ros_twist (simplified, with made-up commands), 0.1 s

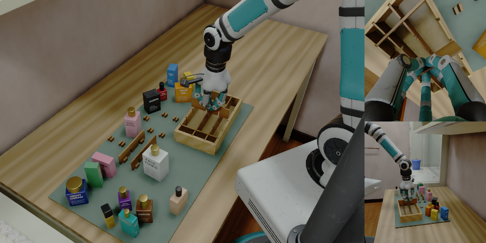R 472 113 864, 4 2 -100, 60 -80 1, 12, tips 0 -10 145, 11 -3 147, 9 13 147, -8 14 147, -10 -2 147. Base. Camera -215 538 1545, 66 -31 -69, -42 -91 1

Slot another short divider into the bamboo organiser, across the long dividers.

twist: {linear: {x: -0.002, y: 0.006, z: -0.008}, angular: {x: 0.03, y: 0.01, z: -0.04}}
gripper: {position: 0.000}
thumb: {thumb_x: 0.000, thumb_y: 0.000, thumb_z: 0.000}
index: {index_x: 0.000, index_y: 0.000, index_z: 0.000}
middle: {middle_x: 0.000, middle_y: 0.000, middle_z: 0.000}
ring: {ring_x: 0.000, ring_y: 0.000, ring_z: 0.000}
little: {little_x: 0.000, little_y: 0.000, little_z: 0.000}
cmd_vel: {linear: {x: 0.000, y: 0.000}, angular: {z: 0.00}}
